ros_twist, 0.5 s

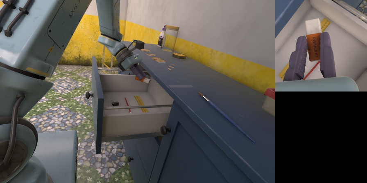R 416 306 219, 58 -55 -60, -68 -73 0, 20. Camera 207 -221 431, 33 83 -44, 94 -29 15

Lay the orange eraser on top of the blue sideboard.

twist: {linear: {x: 0.128, y: -0.011, z: 0.137}, angular: {x: -0.01, y: -0.03, z: 0.29}}
gripper: {position: 0.000}
